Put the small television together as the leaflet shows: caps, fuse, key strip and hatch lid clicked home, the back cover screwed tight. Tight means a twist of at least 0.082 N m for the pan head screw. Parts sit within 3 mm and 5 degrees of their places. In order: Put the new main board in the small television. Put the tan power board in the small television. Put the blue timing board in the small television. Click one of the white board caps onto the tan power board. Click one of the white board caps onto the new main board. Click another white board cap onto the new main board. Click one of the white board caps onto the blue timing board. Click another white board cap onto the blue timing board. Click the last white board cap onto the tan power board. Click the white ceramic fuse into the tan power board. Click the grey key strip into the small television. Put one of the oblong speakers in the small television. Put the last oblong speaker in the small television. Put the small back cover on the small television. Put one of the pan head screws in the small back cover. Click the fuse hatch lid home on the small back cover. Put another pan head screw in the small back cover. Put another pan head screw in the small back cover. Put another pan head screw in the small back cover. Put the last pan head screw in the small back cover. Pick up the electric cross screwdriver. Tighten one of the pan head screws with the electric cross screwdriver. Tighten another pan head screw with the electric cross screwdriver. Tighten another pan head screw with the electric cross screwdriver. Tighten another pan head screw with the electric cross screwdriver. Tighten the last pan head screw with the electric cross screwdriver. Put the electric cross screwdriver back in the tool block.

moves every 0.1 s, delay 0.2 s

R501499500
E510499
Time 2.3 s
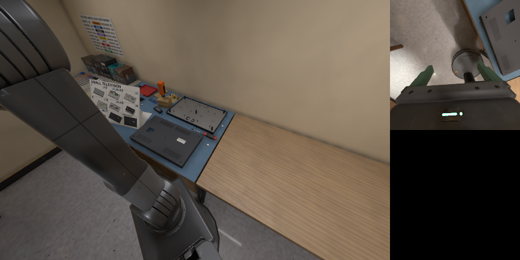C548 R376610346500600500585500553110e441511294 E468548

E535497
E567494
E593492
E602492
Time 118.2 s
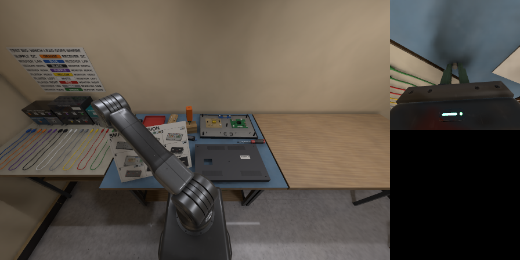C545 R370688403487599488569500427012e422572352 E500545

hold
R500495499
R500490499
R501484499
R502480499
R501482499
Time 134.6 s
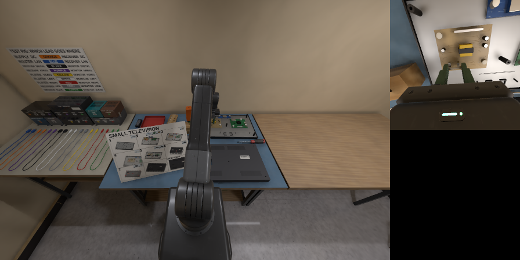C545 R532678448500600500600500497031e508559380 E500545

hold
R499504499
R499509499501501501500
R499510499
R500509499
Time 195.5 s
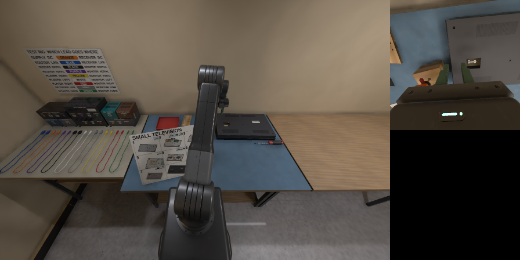C545 R544657453501600501600499498026e514555377 E500545

R439500519
R438499513
R437499503500499500500
R437499495
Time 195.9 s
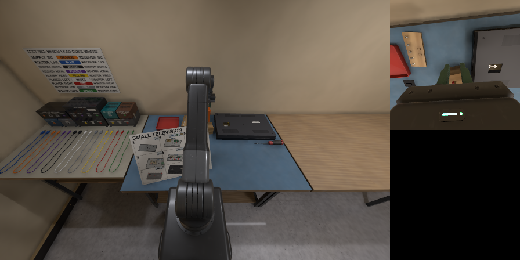C545 R516655463501600500600499499026e499558380 E500545

R438500487500499501500
R441504481
R449515481500499501500
R459527484
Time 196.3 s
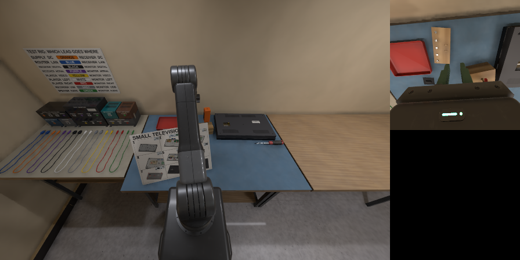C545 R492655460501600500600499500026e488555378 E500545

R474533490500499501500
R487533494
R496526497
R499517498
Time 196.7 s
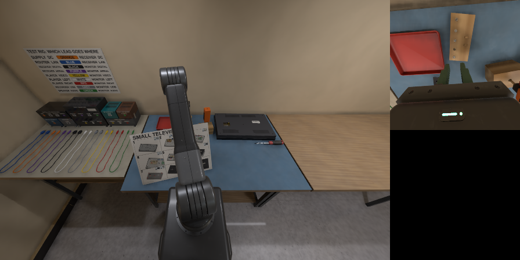C545 R476667455500600500600500502026e478556377 E500545

R500507499
hold
hold
hold
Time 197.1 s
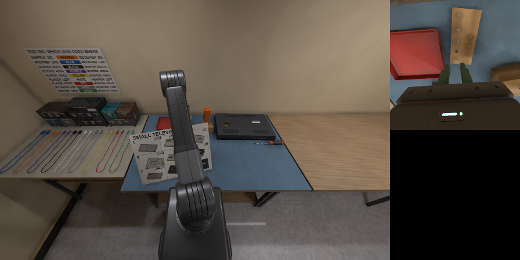C545 R475674454500600500600500502026e477560379 E500545

hold
R501499499
R502499499
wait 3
R500503499
R500507500
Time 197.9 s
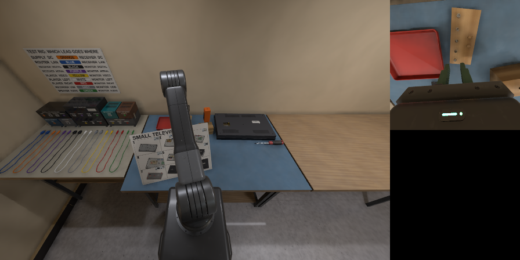C545 R476674454500600500600500502026e477560379 E500545

R501514500
R501519499
R501519499
R500516499
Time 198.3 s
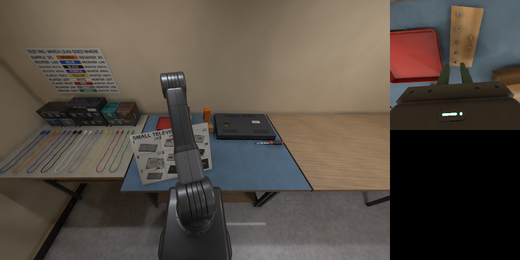C545 R476679454500600500600500502026e477563380 E500545

R500510499
R500505499
hold
hold
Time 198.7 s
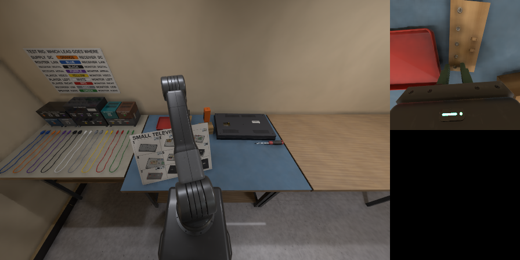C545 R476685454500600500600500502026e476567382 E500545

R501499499500499500475
hold
hold
hold
hold
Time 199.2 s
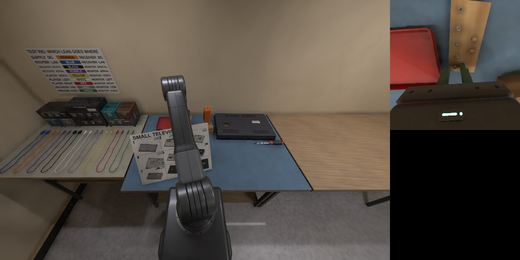C545 R476685454500600500600500502022e476567383 E500545

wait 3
R500496499
R500491499
R500484499
R501481499
